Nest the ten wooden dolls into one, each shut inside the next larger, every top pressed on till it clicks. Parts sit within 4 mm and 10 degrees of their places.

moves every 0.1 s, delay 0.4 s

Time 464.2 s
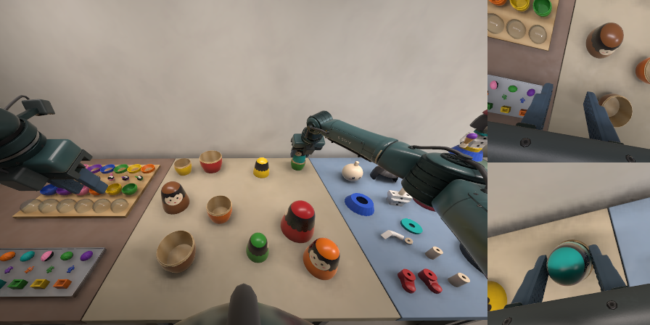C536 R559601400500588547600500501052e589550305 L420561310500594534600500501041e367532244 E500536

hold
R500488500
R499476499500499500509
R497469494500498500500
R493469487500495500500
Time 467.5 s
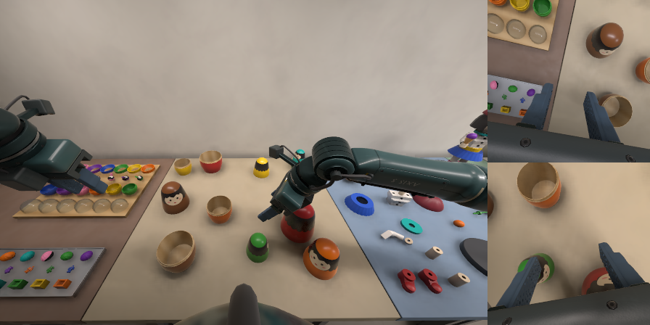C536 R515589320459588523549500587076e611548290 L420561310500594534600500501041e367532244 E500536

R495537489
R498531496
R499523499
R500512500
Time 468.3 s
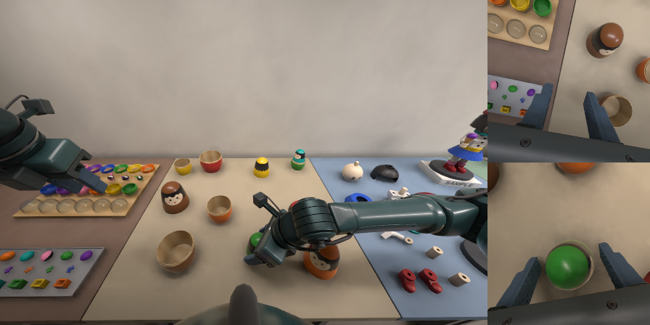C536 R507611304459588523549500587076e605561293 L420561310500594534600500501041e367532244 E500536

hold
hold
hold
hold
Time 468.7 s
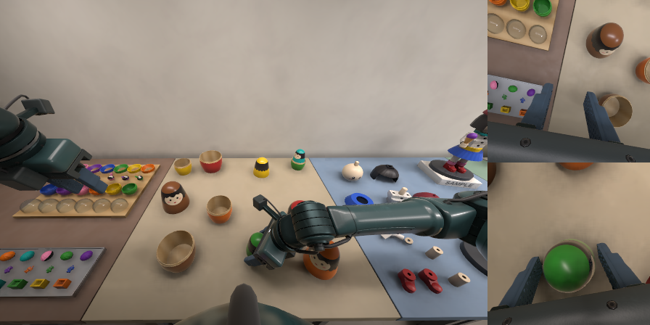C536 R507611304459588523549500587067e605561293 L420561310500594534600500501041e367532244 E500536

R502488503500501500490
R505475508500503500500
R511468520500507500500
R517467532500512500500
R522471541500515500500
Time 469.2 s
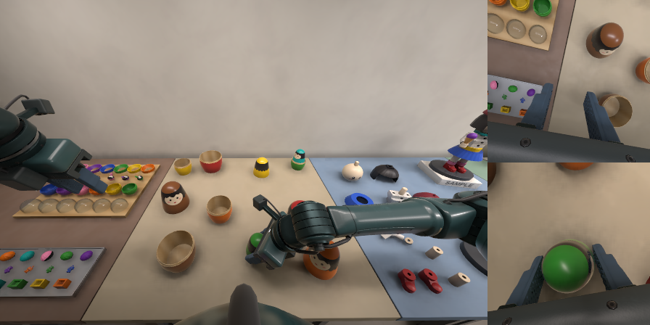C536 R508610305459588523550500587060e605560293 L420561310500594534600500501041e367532244 E500536

R525476546500517500500e509483495
R527480548500518500500e507484496
R528483549500519500500
R528486549500519500500
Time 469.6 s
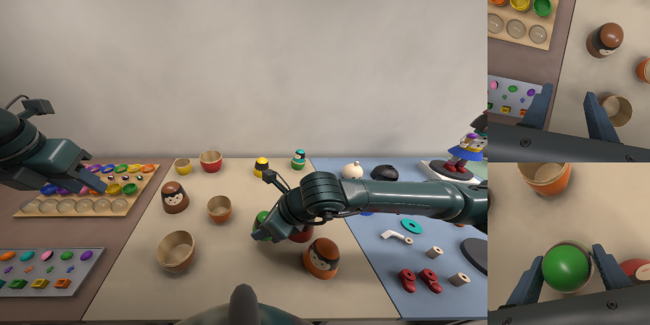C536 R513598315463588528560500580060e608554292 L420561310500594534600500501041e367532244 E500536

R528488549501519500500
R528488550501519500500
R528489550501519500500
R528491550500520500500
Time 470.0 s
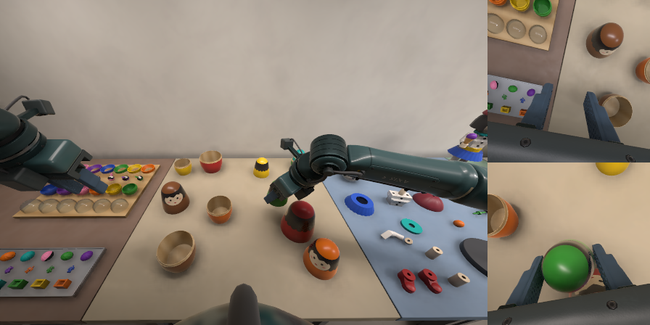C536 R524590336471589537580501561060e611548291 L420561310500594534600500501041e367532244 E500536

R528492549500519499500
R528492548501519499500
R528492547501518500500
R523494539501515500500e484492512
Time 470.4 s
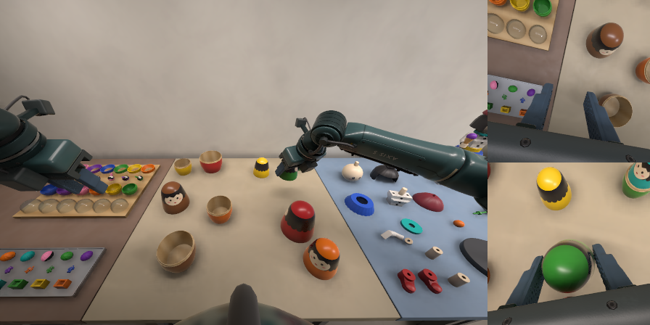C536 R538585360485589544595501532060e607546294 L420561310500594534600500501041e367532244 E500536

R516495529501511500500
R508497515501506499500
R503499505500502499500
hold
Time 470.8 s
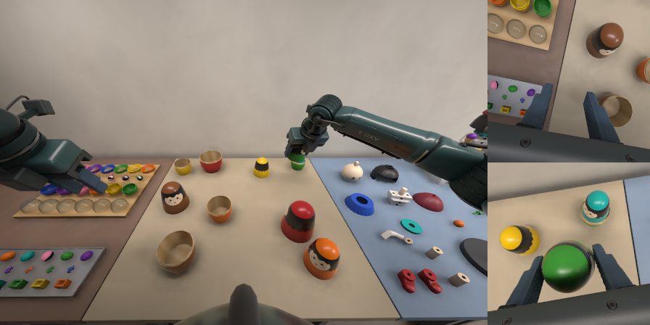C536 R548582378495589546600501509060e602544298 L420561310500594534600500501041e367532244 E500536

hold
R505500509
R511500519
R515502528
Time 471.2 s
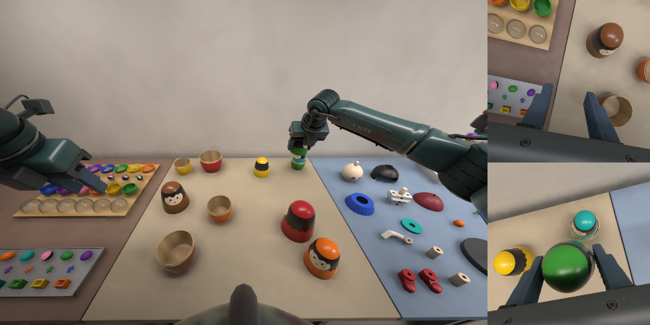C536 R551580384500588547600500501060e598542300 L420561310500594534600500501041e367532244 E500536

R516506531
R514513526
R510519519
R506528510
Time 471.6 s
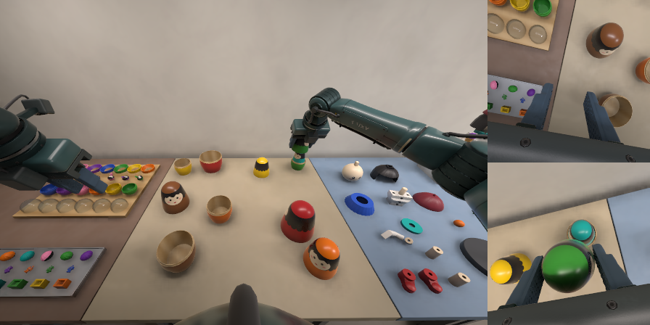C536 R554581390500589546600500501060e596542301 L420561310500594534600500501041e367532244 E500536

R502535503
R500534500
R500527500
R500519500
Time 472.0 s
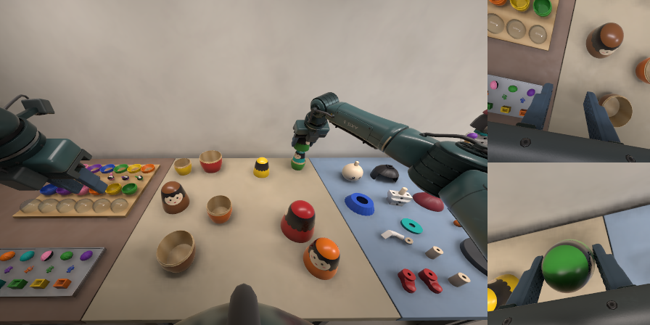C536 R559587400500588547600500501060e589544305 L420561310500594534600500501041e367532244 E500536

R500513500
R500510500
R500508500
R500509500
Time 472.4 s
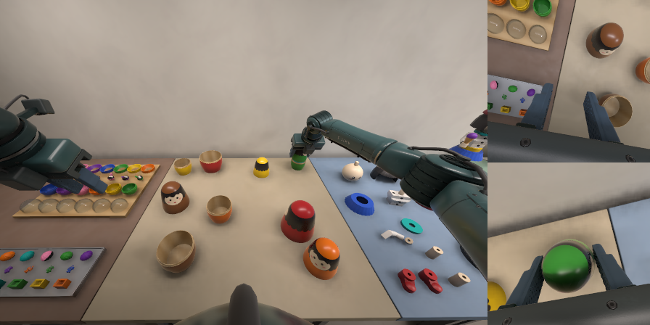C536 R559601400500588547600500501060e588551305 L420561310500594534600500501041e367532244 E500536

hold
hold
R499497499
R498484499
